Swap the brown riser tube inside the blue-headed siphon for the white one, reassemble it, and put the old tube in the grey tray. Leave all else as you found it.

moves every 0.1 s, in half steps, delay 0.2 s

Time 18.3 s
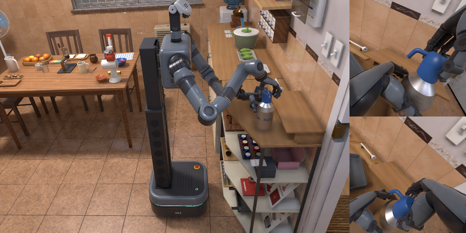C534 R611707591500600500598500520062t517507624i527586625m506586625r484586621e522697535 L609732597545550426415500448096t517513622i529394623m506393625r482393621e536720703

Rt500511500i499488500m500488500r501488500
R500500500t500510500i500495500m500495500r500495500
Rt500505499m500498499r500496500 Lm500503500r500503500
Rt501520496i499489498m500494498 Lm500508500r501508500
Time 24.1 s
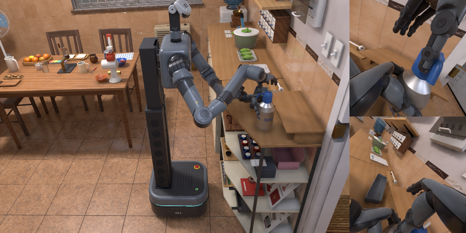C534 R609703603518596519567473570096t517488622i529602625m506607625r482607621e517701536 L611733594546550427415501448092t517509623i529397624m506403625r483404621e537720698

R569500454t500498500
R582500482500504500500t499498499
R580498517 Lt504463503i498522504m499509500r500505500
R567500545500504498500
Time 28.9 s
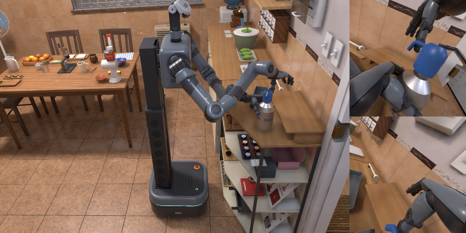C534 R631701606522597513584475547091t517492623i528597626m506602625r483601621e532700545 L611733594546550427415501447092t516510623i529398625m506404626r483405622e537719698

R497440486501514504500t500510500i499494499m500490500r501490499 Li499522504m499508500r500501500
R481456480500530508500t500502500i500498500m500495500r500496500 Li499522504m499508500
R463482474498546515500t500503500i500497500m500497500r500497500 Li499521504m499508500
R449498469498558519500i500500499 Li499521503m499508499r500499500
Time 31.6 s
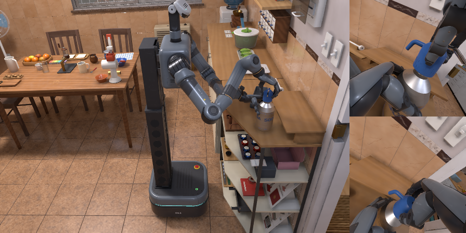C534 R611704591500600500599500483043t516519623i526578624m506578624r485572621e528701543 L611733594546550426415501448090t517507623i529399625m506402625r483402621e537719698

R504514499501424504500 Li500521504m498512500r500502500
R504508499501426504500 Lt503467503i500524504m498512500r500497500
R502502500500434502500 Li500524504m498511500r500496500
R502498501500448500500 Li500523504m498510500r500498500
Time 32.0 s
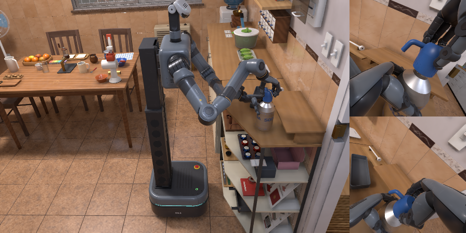C534 R611704591499600500593501536043t517519623i526578624m506578624r485572621e523698537 L611733594546550427415501447092t516508623i529397624m506402626r483404621e537719698

R502494501500464500500 Li500523504m498509500r500505500
R502494500500480500500 Li500523504m498509500
Li500523504m498509500r500504500
L500502498i500523504m498509500r500496500
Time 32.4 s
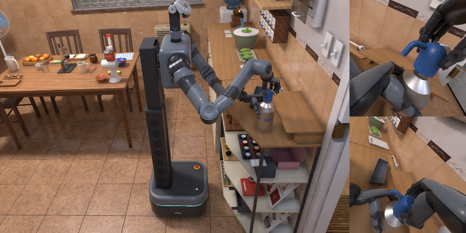C534 R611704591499600500576501565043t517519623i526578624m506578624r485572621e524695536 L611733594546550427415501447092t516509623i529397624m506403626r483404621e537719698

Li500522504m498509500
R500498500 Li500523504m498509500
R500488500 Li500523504m498509500r500504500
R502476500 L500502498t503474504i500517504m499507500r500504500
R505462495 Lt501492502i500505502m500502500r500501500
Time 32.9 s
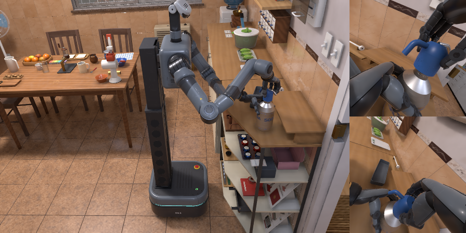C534 R611703591499600500575501566043t517519623i526578624m506578624r485572621e525695536 L611733594546550427415501447092t516509623i529397624m506403626r483401621e537719698

R514454488 Lt500501500i500499500m500499500r500497500
R536466471 Lt500501500i500498499m500499500r500496500
R558492453 Lt500501499m500498500r500496500
R570526448 Lt501500500m500498500r500496500
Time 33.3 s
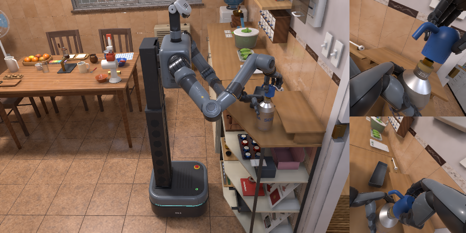C534 R613695589499600500575501566043t517519623i526578624m506578624r485572621e528692536 L611733594546550426415501447096t516512622i529396624m506402626r483403621e537719698

R573552447 L500502500t501502499m500496500r500495500
R568572450501500498500 L494500508
R562584452 L487494515t501493502m500497499r500501500
R559588455 L477486530t500491503i500499500m500498499r500501500
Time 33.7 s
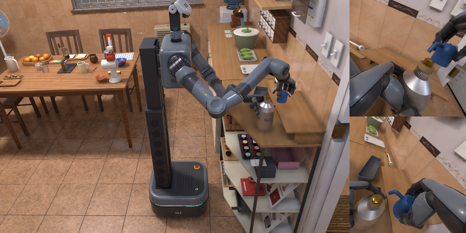C534 R628702578499600500575501566043t516519623i526578624m506578624r485572621e534689538 L611733594546550426415500448096t516514621i529397624m506399626r482397621e537719698

R556582459 L472480546498502500500t500487503i500501500m500500499r500504500e485506549
R544572471 L477472549493506504500t500498501m500502500r500501500e490502560
R531562482 L487464547489514505500
R515546492 L503454538483524506500m500502500
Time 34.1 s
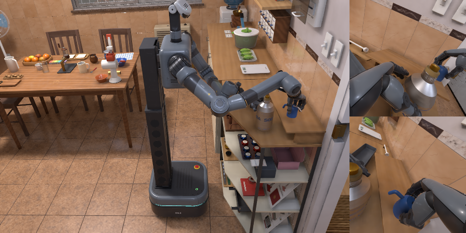C534 R641720568499600501575500566043t516519623i526578624m506578624r485572621e538690543 L606730601544550425414499449089t517504624i529399625m506397625r483399621e534721705

R503532497t504528493i499482497m500489498 L514444532477530508500
R498518499t501510498i499494499m500496499 L519440528473534509500e518462572
R498508500t500499500i500501500m500501500r500501500 L517444527475532508500e523456568
R500502500t500499500i500501500m500501500r500502500 L513458519481524505500e518464549
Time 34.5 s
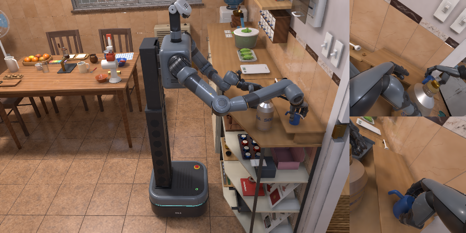C534 R644729567499600501575500566043t517519623i526578625m506579625r485572621e540692546 L607719609526540412407488466091t517507624i529399625m506399625r483399621e534718719

Rt500499500i500502500m500502500r500503500 L509472512488514503500e511476528
Rt500499500i500502500m500503500r500503500 L505488505496506501500
Rt500494500i501506500m500506500r499507500
Rt500488500i501509500m500508500r499512500 L500502500500500500500
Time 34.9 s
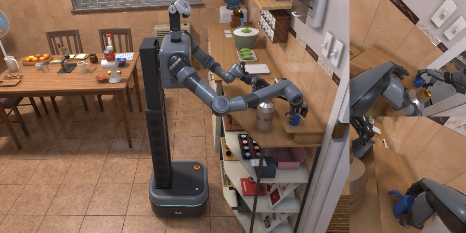C534 R644729567500600501575500566048t516516623i527581625m506580624r485574621e540692546 L609710612511529405403481483091t517507624i529399625m506399625r483399621e538711730

Rt501491500i501507500m500505500
Rt501496500i500502500m500501500
R500496500i500498500
R500486500t500501500i500497500
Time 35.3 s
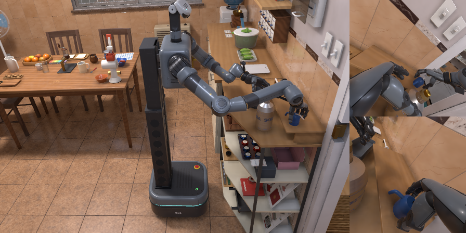C534 R644729566500600501575500566065t517506624i527589625m506588624r484585621e540692546 L609710612511529405403481483091t517507624i529399625m506399625r483399621e538710731

R498470500t500504500i500497500m500497500r500498500
R497446503t500509500i499493500m500492500r501492500
R491430506t500512500i499488500m500488500r501489500
R474430521t500511500i499488500m500488500r501488500
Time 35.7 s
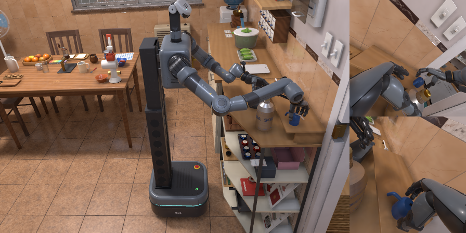C534 R643725567500600501575500566060t517509624i527586625m506585625r484585621e540692546 L609711612511529405403481483091t517507624i529399625m506399625r483399621e538710731

R455440534500502500500t500502500i500498500m500499500r500495500
R439448544500504500500t501514498i499493499m500496499r500495499
R430454552500504500500t500501500i500497500m500497500
R427456557500504502500t500503500
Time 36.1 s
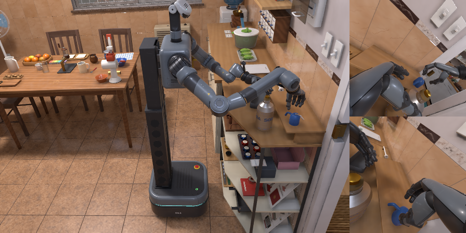C534 R638712571500600500575499566039t517519624i526574625m506574625r485574621e537690542 L609711612511529405403481483091t517507624i529399625m506399625r483399621e538710731

R426462557500504502500t500508498i500494499m500496499r500499500
R425468555500504502500t500499500i500499500m500499500
R428478551500504502500
R443488537
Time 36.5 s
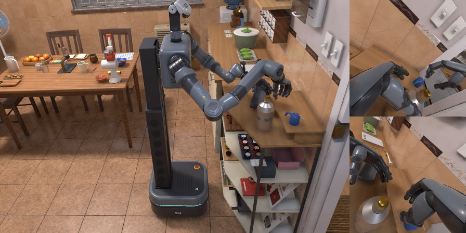C534 R621702584501600500578500563027t517527623i526569624m506570624r485571621e530692537 L609711612511529405403481483091t517507624i529399625m506399625r483399621e538710731

R464496521500502502500
R484500510i500501500
hold
R500500502
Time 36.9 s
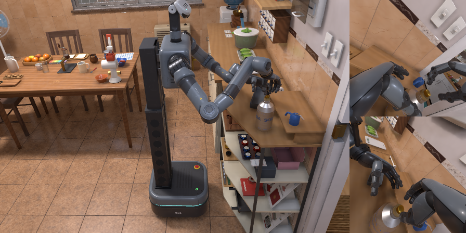C534 R610699591500600500579500561032t517522623i526570624m506571624r485571621e525694535 L609710612511529405403481483091t517507624i529399625m506399625r483399621e538710731

hold
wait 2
Lm500501500
Lt500502500i500499500m500514499r501507500
Lt500504499i500497499m500542484r503532494
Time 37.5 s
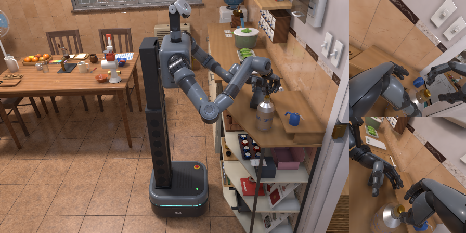C534 R610699591500600500579500561032t517522623i526571624m506571624r485571621e525694535 L609711612511529405403481483091t517507624i529399625m506399625r483399621e538710731

Lt500505498i500496499m500553462r505557469
Lm500540455r504551452
Lm500518465r502528452
Lm500504484
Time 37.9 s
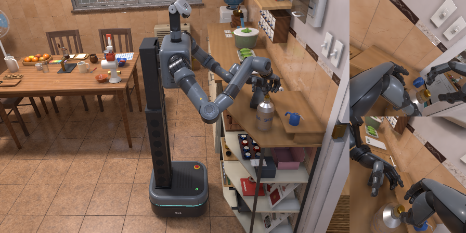C534 R610699591500600500579500561032t517522623i526571624m506571624r485571621e525694535 L609711612511529405403481483076t517510623i529397624m506439610r485432615e538710731

Lr500500491
Lm500500498r500500497
Lt500496501i500501500m500500499r500500499
R500506500 Lt500486502i499506501
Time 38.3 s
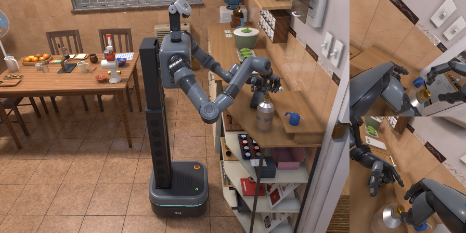C534 R610699591500600500579500561032t517522623i526571624m506571624r485571621e525694535 L609711612511529405403481483070t517512622i529395624m506456575r487460568e538710731

R500514498 Lt500482502i499511501
R498522499 Lt500484501i499515501
R498528499m500499500 Lt500487500i499513500
R500524498t500506500i499494500m500494500r501494500 Lt500493500i499512500
R500516500t500511500i499489500m500489500r501489500 Lt500492500i499511500
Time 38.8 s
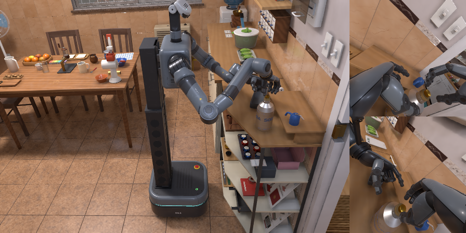C534 R610702591500600500579500561032t517522623i526571624m506571624r485571621e524695535 L609711612511529405403481483048t517496624i528406625m506456575r487460567e538710731

Rt500511500 Lt501489499i500505500
Rt500505499i500498499m500498499r500495500 Lt500501500i500501500
R500500500t501516495i499492497m500497498r500497500 Lt500502500i500501500
Rt503529487i499485494m500493496r500499500 Lt501490499i499516498m500500498r500500498
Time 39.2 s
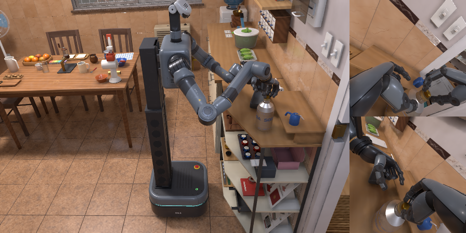C534 R610706591500600500579500561016t517530624i525563625m506562625r486562621e522697535 L609711612511529405403481483031t517486624i527419625m506456575r487460567e538710731

Rt504533485i499481493m500490496 Lt500499500i500503500m500501500r500501500
Rt505532485i498480492m500488495r500499500 Lm500500501r500500501
Ri498479492m500487495r500498500 Lm500500501r500500501
hold
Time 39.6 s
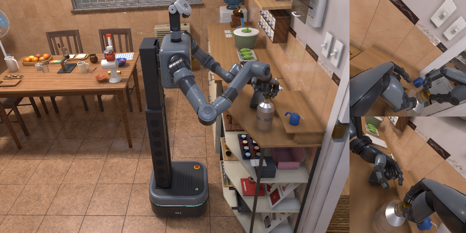C534 R610706591500600500579500561013t516534622i525563624m506563624r486560621e522697535 L609711612511529405403481483024t517482623i526427624m506456574r487460566e538710731

Rt506529486i498481492
R500496500t507528487i499482493m500488495r500499500
R500488500t506526489i499483494
R500480498t506522491i499485494
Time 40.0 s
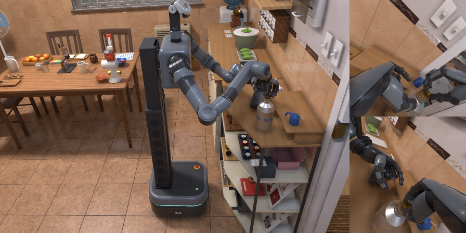C534 R610706591500600500579500561012t515534622i525562624m506563624r486558621e522697535 L609711612511529405403481483029t517485624i526422625m506456575r487460567e538710731

R501472494t502510496i499491497m500496499r500498500
R502470475t501504499i499494498m500499501r500502500
R504476450t499486506i501506502m500506504
R504490431i500504502m500505503 L499498494
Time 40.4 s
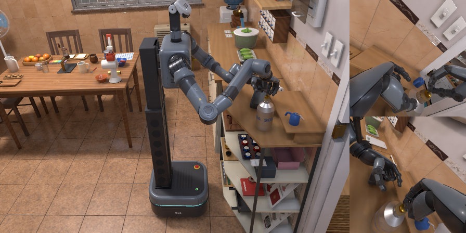C534 R610703590499600500579501561000t518548617i524556622m506554621r486558621e524695535 L609711612511529405403481483029t517485624i526422625m506456575r487460567e538710731

R503498452 L501500494
hold
hold
hold
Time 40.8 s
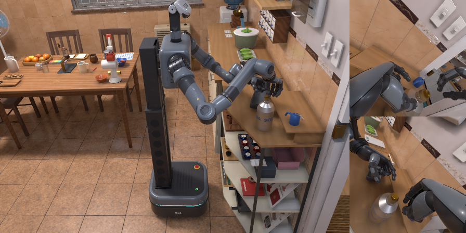C534 R611699579500600500579500561008t517536623i525560625m506559625r486559621e521693532 L609711611511529405403481483029t517485624i526422625m506456575r487460567e538710730

R498500509t500495500i500504500m500505500r500505500
R498500517t500489500i501510500m500511500r499510500
R498502527t500489500i501510500m500511500r499510500
R498502535r499508500
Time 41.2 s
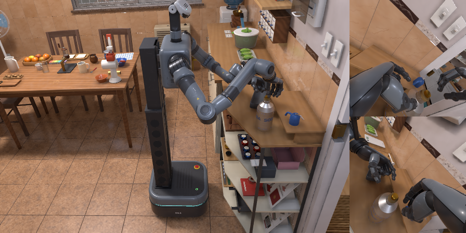C534 R611699580500600500579500561010t517533623i525561625m506560625r486560621e521693532 L609711612511529405403481483029t517485624i526422625m506456575r487460567e538710730

R499504537
R498508533i500501500
R498514527
R498520519
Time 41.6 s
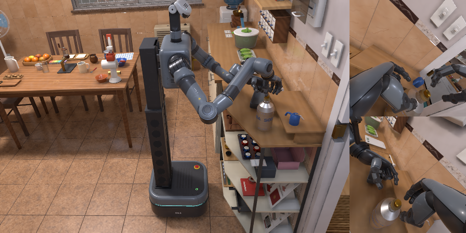C534 R611699587500600500579500561031t517523623i526570625m506571625r485571621e523694534 L609711611511529405403481483029t517485624i526422625m506456575r487460567e538710730

R498524509
R499526502t500503500i500497500m500497500r500497500
R500520502t500509500i499491500m500491500r501492500
R500512502t500503500i500497500m500499500r501493500
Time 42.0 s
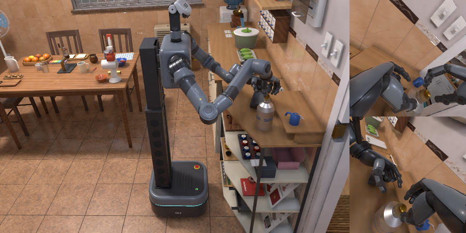C534 R610703591500600500579501561032t517522623i526571625m506571625r485572621e523696535 L609711611511529405403481483029t517485624i526422625m506456575r487460567e538710730

R500506500t501515497i499492498m500496499r501493500
Rt500502500i500496500m500496500r500498500
Rt500498500m500495500r500496500
Rt501504499i500497499m500498499
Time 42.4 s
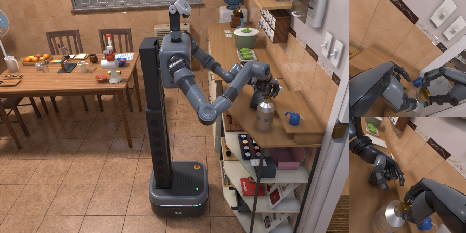C534 R610706591500600500579500561021t517529623i525565624m506567625r486564621e522697535 L609711611511529405403481483029t517485624i526422625m506456575r487460567e538710730

Rt503522492i499491496m500496497
Rt503528490i499490495m500496497
Rt502520493i499490496m500496498
Rt503519493i499487496m500493498r500499500
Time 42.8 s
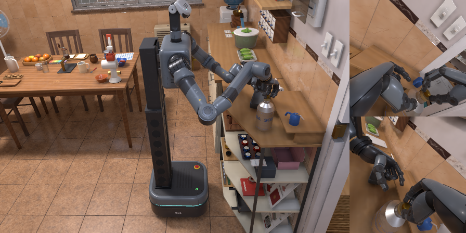C534 R610706591500600500579500561017t517529623i525562624m506564625r486561621e522697535 L609711611511529405403481483029t517485624i526422625m506456575r487460567e538710730

Rt504520492i499485495m500491497
R500498500t504522492i499484495
R500490500t504523491m500491497r500499500
R500480500t504524490i499483494r500499500
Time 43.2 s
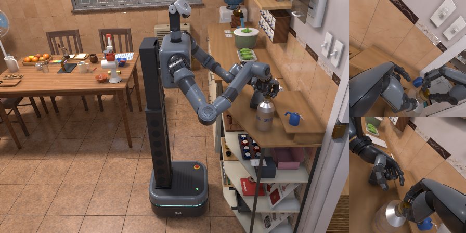C534 R610707591500600500579500561013t516534622i525563624m506565624r486560621e522697535 L609711611511529405403481483029t517485624i526422625m506456575r487460567e538710730

R499470496m500490497
R500468484t505525489m500490496
R505474460i499482493
R507486435 L499500496
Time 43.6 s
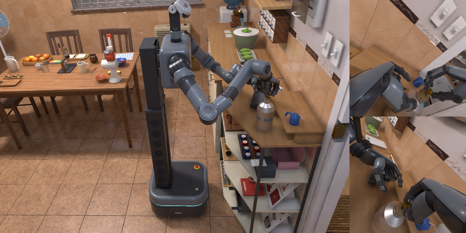C534 R610703590500600500579500561013t516534622i525563624m506564624r486559621e523695535 L609711611511529405403481483029t517485624i526422625m506456575r487460567e538710730

R507498410 L501502487
R508502397 L503502477
R508504397t505527488i498481492m500489495 L504504464
R507504412t505528487i498480492 L503504460
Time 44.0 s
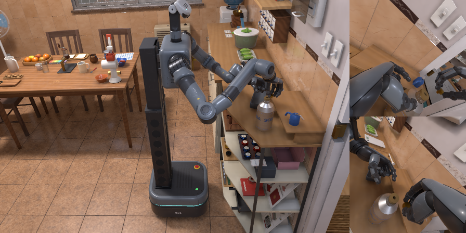C534 R611699578500600500579500561012t516535622i525563624m506564624r486559621e521693532 L609711611511529405403481483029t517485624i526422625m506456575r487460567e539711729

R506504439t505528488 L503504468
R504500464i498481493 L502502483500500498500
R501500487
hold
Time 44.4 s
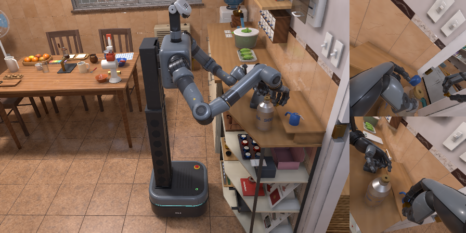C534 R613700559500600500579500561012t516535622i525563624m506564624r486559621e517691529 L610712603511529405403481483029t517485624i526422625m506456575r487460567e541713722

Rt505526489i499482493m500490496 L498498500
hold
Rt505524490i499483493 L501500494
L502502485
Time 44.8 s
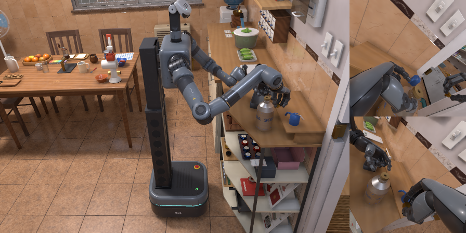C534 R613700557500600500579500561012t516535622i525563624m506564624r486559621e516690529 L610712602511529405403482483029t517485624i526422625m506456575r487460567e540713721

L503502477e512498481
Ri499483494 L504504468
L504504466t500495500i500505500
L502504475t500489500i499510500
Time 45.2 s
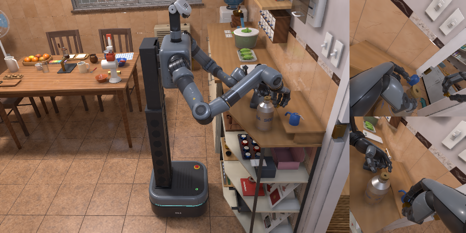C534 R613700557500600500579500561012t517534622i525563624m506564624r486559621e516690529 L610712599511529405403482483029t517485624i526422625m506456575r487460567e542713718

L501502487t500487500i499512500
Lt500489500i499512500
Lt501498499i500504499
Lt502484495i499518494m500500498r500500498
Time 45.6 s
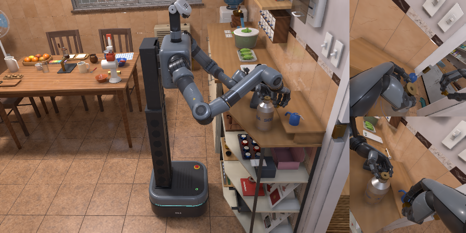C534 R613700557500600500579500561013t517534622i525563624m506564624r486559621e516690529 L611713594511529405403482483017t517477624i526430625m506456575r487460567e543714713

Lt504470489i498530486m500500497r500500497
Lt504464486i497534484
Lt505463485i497535483m500500497r500500497
L500502500t507463485m500500497r500500497
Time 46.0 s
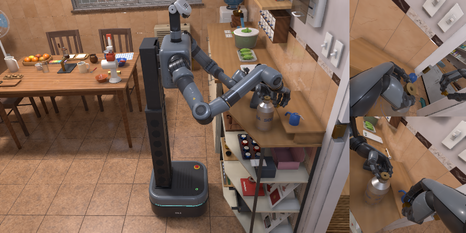C534 R613700557500600500579500561013t517534622i525563624m506564624r486559621e516690529 L611713594511529405403482483015t516476623i525433625m506456573r487460565e543714713

Lt508464486m500500497
Li497535483m500500497r500500497
hold
Rt504523491 L500500502m500500497r500500497
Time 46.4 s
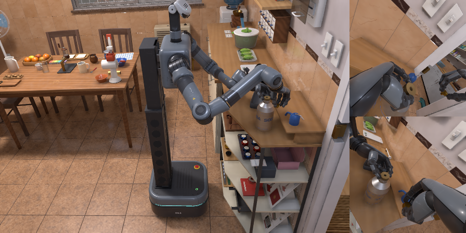C534 R613700557500600500579500561013t517534622i525563624m506564624r486559621e516690529 L611712594511529405403482483013t514475623i525433625m506456569r487460562e543714713

L500492502
L502476500t509464486m500500497r500499498
L502450500e526476504
L498426500
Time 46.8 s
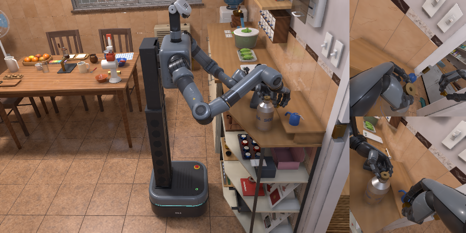C534 R613700557500600500579500561013t517534622i525563624m506564624r486559621e516690529 L611711594511529405403482483013t512474623i525433625m506456566r487460558e543714713

L498408500t511464486m500499498r500499499
L498398500e542456496
L500390500e548448494
L500390500502500501500e545446491
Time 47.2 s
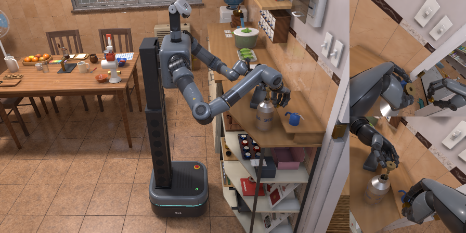C534 R613700557500600500579500561013t517534622i525562624m506564624r486559621e516690529 L611694594511529405403482483013t513474623i525433625m506455564r487458557e549708713

L500394502504500499500e541444490
L501416512510502498500
L503460530522506497500
L506506548536510495500t510463485r500499499
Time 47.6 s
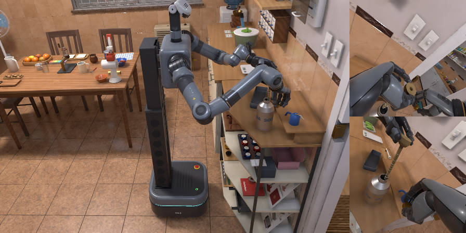C534 R613700557500600500579500561013t517534622i525562624m506564624r486559621e516690529 L611674594511530405403482483014t515475623i525433625m506455563r487458557e559696712

L507544562548514492500
L507568568551514491500
L507578570553514491500e495460557
L507584568556516492500e496460550
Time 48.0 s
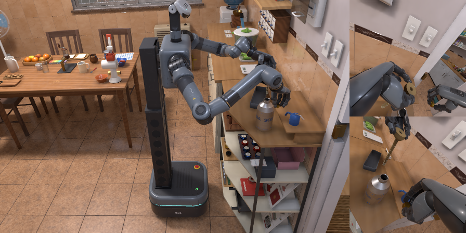C534 R613700557500600500579500561013t517534622i525562624m506564624r486559621e516690529 L612676605506556417401491487014t515475623i525433625m506455563r486457556e562686720

L506588566554514493500e493472539
L506590566552514493500e492478533
L506588565550514494500e492482527
L505588563548512492500e493488520
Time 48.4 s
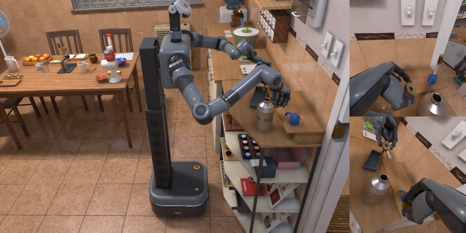C534 R613700557500600500579500561013t517534622i525562624m506564624r486559621e516690529 L614696621503584445400500496014t516475623i525433625m506455563r486457556e561679730

L505588561546512493500e494492516
L505590561544512493500
L504588559540510494500
L504584559538510495500
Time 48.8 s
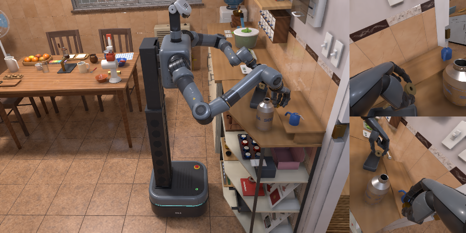C534 R613700557500600500579500561013t517534622i525562624m506564624r486559621e516690529 L615715636504597478400505507014t516475623i525433625m506455563r486457556e559676735

L505582561538510495500
L503574555532508494500e495504505
L501552537522506497500
L501530522514504499500
